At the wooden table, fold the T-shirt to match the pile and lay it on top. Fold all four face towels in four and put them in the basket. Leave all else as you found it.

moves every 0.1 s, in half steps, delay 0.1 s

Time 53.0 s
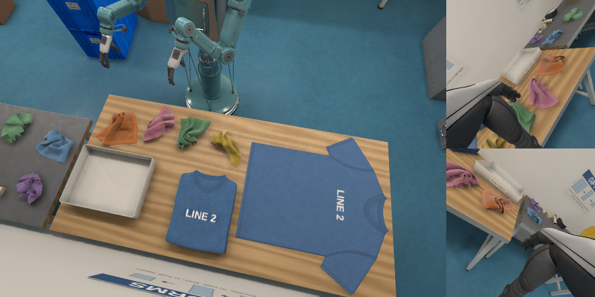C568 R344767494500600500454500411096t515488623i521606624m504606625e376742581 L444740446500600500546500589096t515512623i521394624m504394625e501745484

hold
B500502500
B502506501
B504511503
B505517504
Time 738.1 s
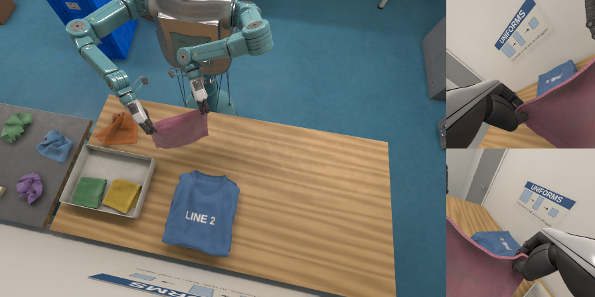C568 R428723362529594481532471410000t517544622i522555625m505551623e358683448 L479722384512596473462530588000t516454622i521444625m503447624e530655415

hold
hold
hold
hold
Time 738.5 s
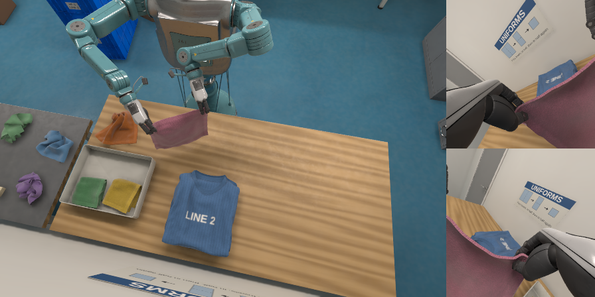C568 R428723362529594481532471410000t517544622i522555625m505551623e358683448 L479722384512596473462530588000t516454622i521444625m503447624e530655415

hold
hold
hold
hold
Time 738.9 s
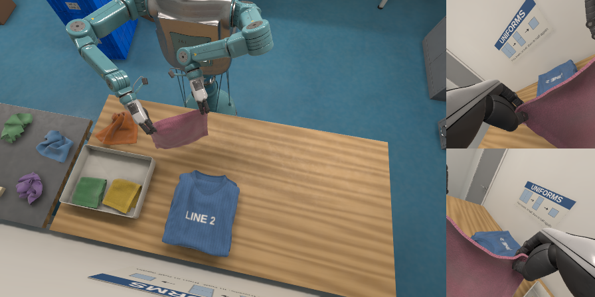C568 R428723362529594481532471410000t517544622i522555625m505551623e358683448 L479722384512596473462530588000t516454622i521444625m503447624e530655415

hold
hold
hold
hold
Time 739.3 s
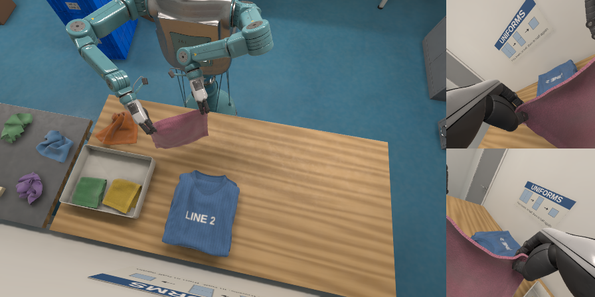C568 R428723362529594481532471410000t517544622i522555625m505551623e358683448 L479722384512596473462530588000t516454622i521444625m503447624e530655415

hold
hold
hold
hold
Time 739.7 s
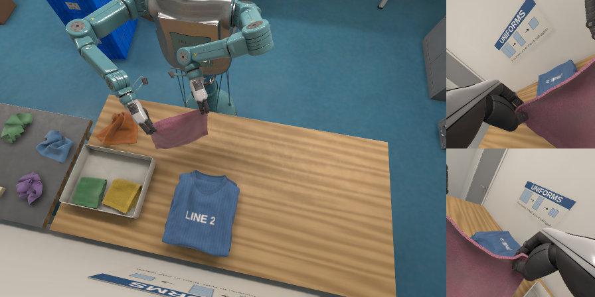C568 R428723362529594481532471410000t517544622i522555625m505551623e358683448 L479722384512596473462530588000t516454622i521444625m503447624e530655415

R500510500 L500508502500500502500
R500524502 L500520502503500505500
R498538502 L500532502505500507500
R496544503 L498540502505500507500
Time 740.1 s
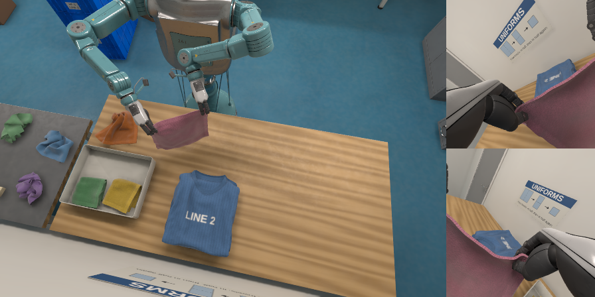C568 R428726362529594481533471410000t517544622i522555625m505551623e358684448 L479725384510596474461527588000t516454622i521444625m503447624e531657414

R495548507 L499542504508500509500
R496544509 L497538507508502509500
R494540511 L496536511508502509500
R493536516 L495536515509500506500e501516494
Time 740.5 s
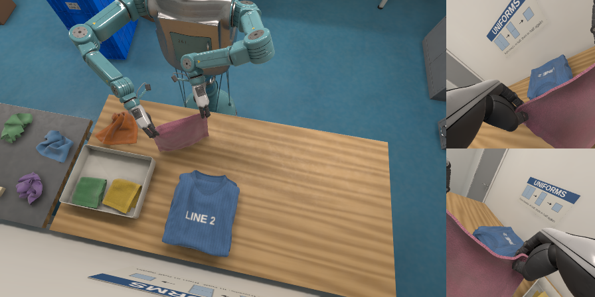C568 R427735363529594481532471410000t517544622i522555625m505551623e357689448 L478734385504598479461520590000t516454622i521444625m503447624e533662412

R488534523502498500500 L490532522511500506500e499514494
R486532531 L487530529513500506500e495512495
R485528538502500502500e478506523 L485528536513500506500
R483528540504500501500 L483528538513500506500
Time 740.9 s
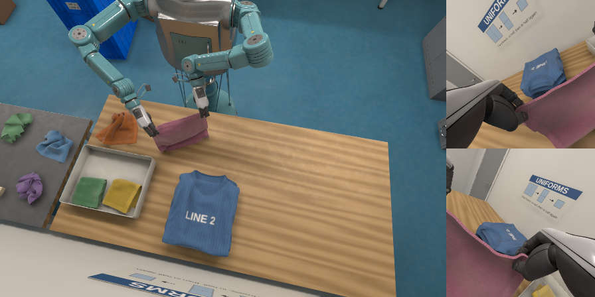C568 R425743369529594482533472410000t517544622i522555625m505551623e354693451 L476741391499599488460511591000t516454622i521444625m503447624e532666411

R483528540 L483528538513502506500
R483532538504498501500 L485530536513502506500
R484530534505498503500 L486530533511500506500
R486530533505498503500 L486532533511500506500
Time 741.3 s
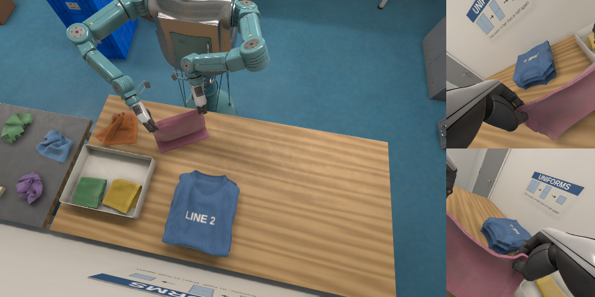C568 R421749377528595484534475409000t517544622i522555625m505551623e349695457 L472747399495600497461501592000t516454622i521444625m503447624e529669409

R486532533507500503500 L486532533511500504500
R486532533507498503500 L488530531511500504500
R486532531507498503500 L488532531511502504500
R488532533507498503500 L486532531511502504500
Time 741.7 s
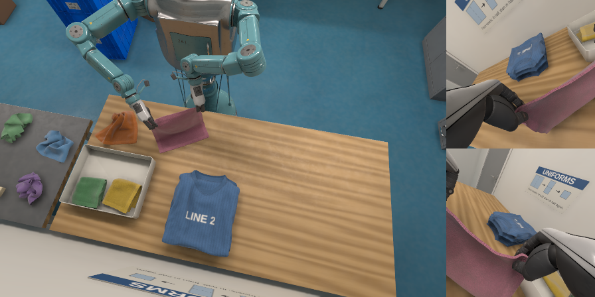C568 R418755384526596488535479409000t517544622i522555625m505551623e346698461 L469754406492600505461492592000t516454622i521444625m503447624e527674408

R486530533507500503500 L486532531511500504500
R486530533507498503500 L486530531511500506500
R486530531507498503500 L486530533509500506500
R486530533509498502500 L486530533511500506500
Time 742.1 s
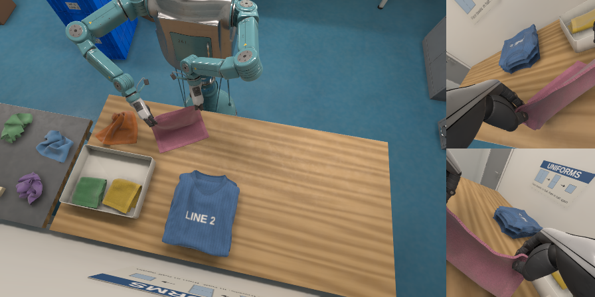C568 R415762391525597493536484408000t517544622i522555625m505551623e343700465 L466760413489599513462484591000t516454622i521444625m503447624e524680407

R484530534509498504500 L486530533513502504500e487520498
R486530531511498504500 L486528531513502506500e488522500
R486528533511498504500 L486530533513500506500e488526500
R486526533511498506500 L486530531511500506500
